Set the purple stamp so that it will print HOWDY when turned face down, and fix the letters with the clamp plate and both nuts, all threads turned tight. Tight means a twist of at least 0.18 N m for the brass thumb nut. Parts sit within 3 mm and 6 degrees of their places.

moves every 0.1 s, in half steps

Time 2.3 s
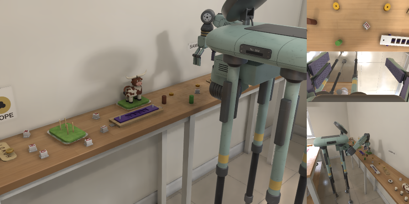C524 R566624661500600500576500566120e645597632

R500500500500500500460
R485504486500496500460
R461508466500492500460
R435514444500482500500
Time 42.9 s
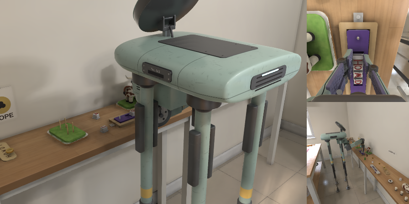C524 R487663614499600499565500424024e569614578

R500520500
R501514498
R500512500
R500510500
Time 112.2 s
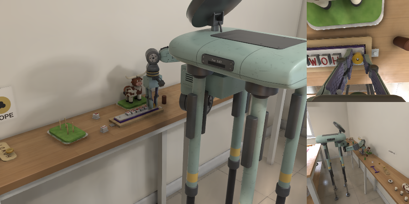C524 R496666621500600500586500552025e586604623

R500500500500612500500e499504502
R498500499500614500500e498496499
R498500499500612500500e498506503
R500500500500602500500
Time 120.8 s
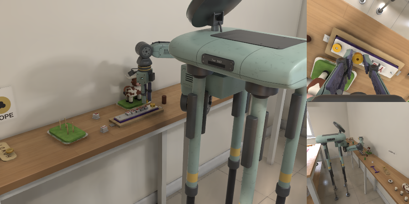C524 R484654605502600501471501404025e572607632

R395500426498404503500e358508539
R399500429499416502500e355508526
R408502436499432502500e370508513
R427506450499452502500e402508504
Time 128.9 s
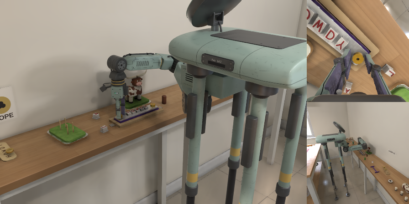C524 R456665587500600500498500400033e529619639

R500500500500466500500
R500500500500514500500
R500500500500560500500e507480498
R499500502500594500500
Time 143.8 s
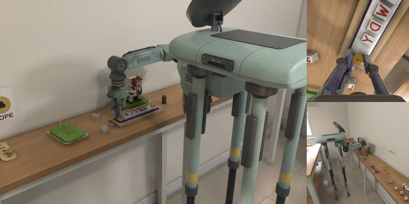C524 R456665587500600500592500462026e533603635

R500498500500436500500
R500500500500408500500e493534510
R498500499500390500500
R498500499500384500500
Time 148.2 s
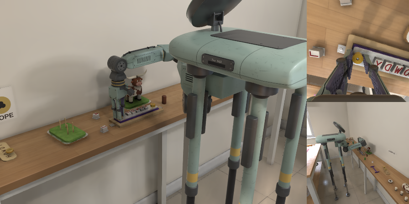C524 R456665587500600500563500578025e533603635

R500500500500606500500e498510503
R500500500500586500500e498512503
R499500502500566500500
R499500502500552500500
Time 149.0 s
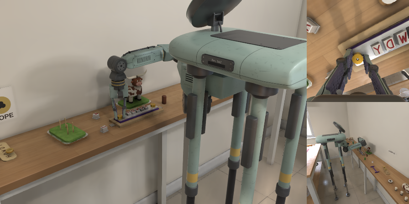C524 R456665587500600500598500522025e533603635

R500496500500502500509
hold
hold
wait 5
R500502500
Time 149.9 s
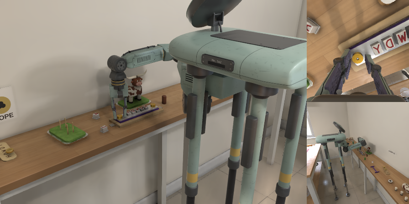C524 R456665587500600500598500521034e533602635

hold
hold
hold
R498476499e502498501
R501446498500500500540e496506502
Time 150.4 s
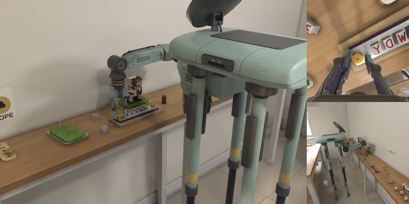C524 R456664587500600500598500521034e533602635

R506414492500500500540e497494498
R515396484500500500540
R533394462500500500540
R548404446500500500540
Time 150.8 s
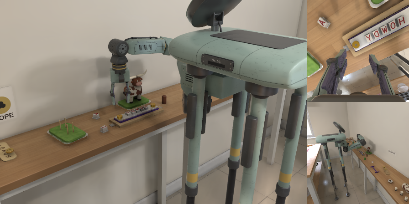C524 R460643582499600500598501521058e534598633

R547434448501500498540
R536460459500500497540
R521482476500500497540
R507496490498500499536
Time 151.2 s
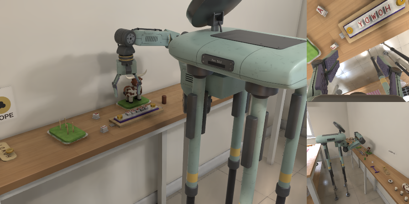C524 R468633574500600500598500521093e535592630

hold
hold
hold
hold
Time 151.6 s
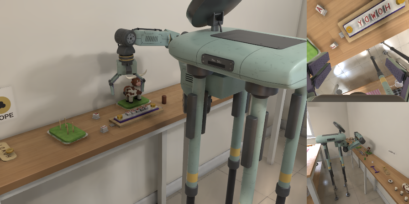C524 R468633573500600500598500521120e535592631

hold
hold
hold
hold
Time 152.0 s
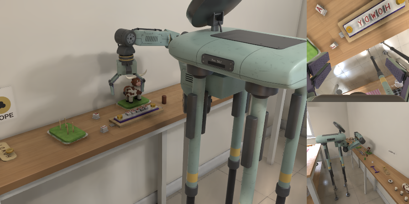C524 R468633573500600500598500521120e535592631

hold
hold
hold
hold
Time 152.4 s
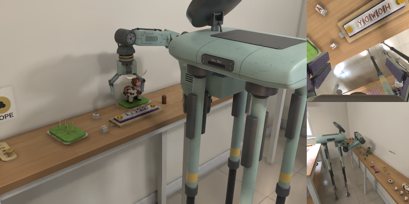C524 R468633574500600500598500521120e535592631

done
